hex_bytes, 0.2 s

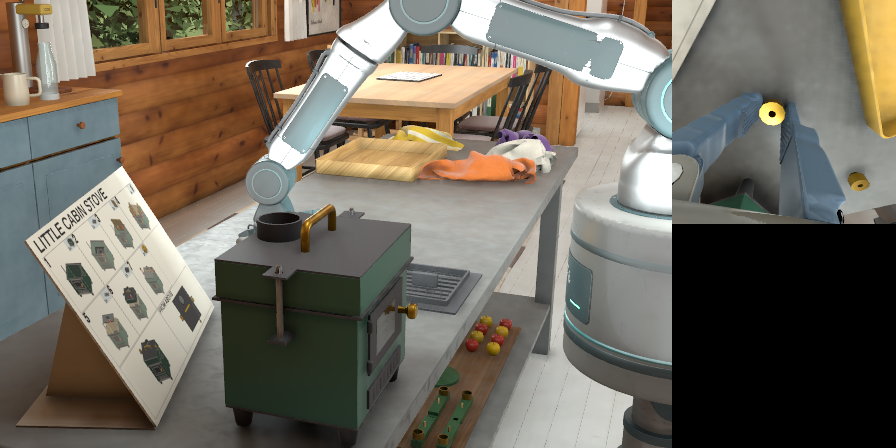R -108 577 1349, 0 100 0, 91 0 42, 28. Base. Camera 590, 0 29 96, 100 0 0

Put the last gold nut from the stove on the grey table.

8007FF805800800800819800800800
